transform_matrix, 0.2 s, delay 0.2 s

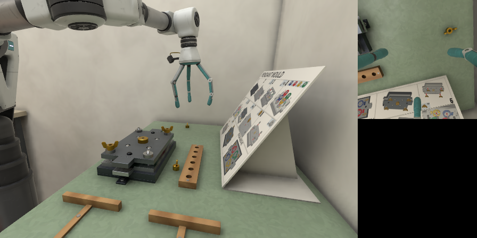R 724 -256 961, 9 -2 -100, 97 21 9, 123, tips 0 -67 199, 59 34 199, -60 34 200. Base. Camera 414 -879 1066, 37 90 -24, 93 -38 2
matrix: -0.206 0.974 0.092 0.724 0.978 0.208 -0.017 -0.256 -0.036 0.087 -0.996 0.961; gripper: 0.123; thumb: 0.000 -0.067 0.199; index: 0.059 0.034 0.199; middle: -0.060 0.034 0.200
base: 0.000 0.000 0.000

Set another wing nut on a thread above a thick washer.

matrix: -0.489 0.872 0.032 0.750 0.872 0.489 0.000 -0.177 -0.016 0.028 -0.999 0.953; gripper: 0.086; thumb: 0.000 -0.046 0.199; index: 0.042 0.024 0.200; middle: -0.043 0.025 0.200
